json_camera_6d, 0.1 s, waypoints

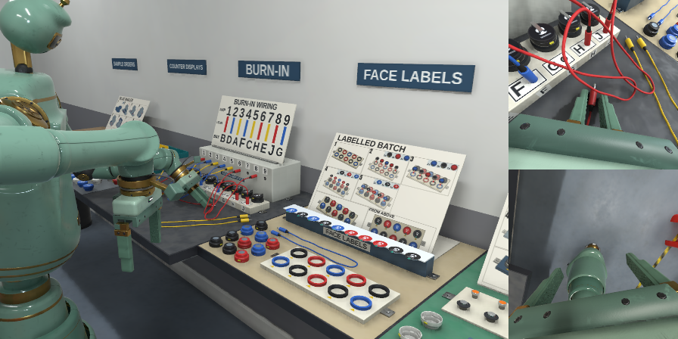R -218 157 806, 0 96 28, -20 27 -94, 110. L -168 117 1457, 69 73 1, -26 27 -93, 20. Base. Camera 528, -1 -96 -28
{"right": {"position": [-0.218, 0.157, 0.806], "rotation": [0.980, 0.057, -0.189, -0.198, 0.270, -0.942], "gripper": 0.110}, "left": {"position": [-0.168, 0.117, 1.457], "rotation": [0.678, -0.632, -0.376, -0.264, 0.268, -0.926], "gripper": 0.020}, "base": [0.000, 0.000, 0.000]}

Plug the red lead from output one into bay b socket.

{"right": {"position": [-0.218, 0.157, 0.806], "rotation": [0.980, 0.056, -0.189, -0.197, 0.272, -0.942], "gripper": 0.110}, "left": {"position": [-0.168, 0.118, 1.458], "rotation": [0.678, -0.634, -0.372, -0.257, 0.270, -0.928], "gripper": 0.020}, "base": [0.000, 0.000, -0.001]}
